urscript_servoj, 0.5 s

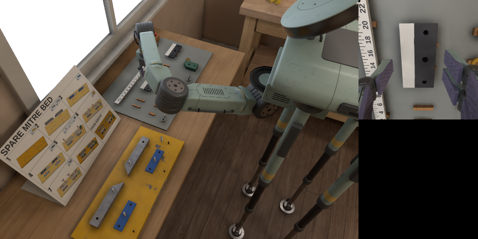R joints -43 107 89 97 73 89 37, 739 -59 61, 0 1 -100, -100 2 0, 66. Torso joints 596. Base. Camera 222 795 1007, 24 -57 -79, -92 -40 1
servoj([-0.7591, 1.8754, 1.5510, 1.6992, 1.2700, 1.5566, 0.6501])
rq_move(114)
set_torso([0.596])
set_base([0.000, 0.000, 0.0000])

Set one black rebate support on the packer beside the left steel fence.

servoj([-0.7627, 1.8613, 1.5654, 1.7126, 1.2870, 1.5371, 0.6459])
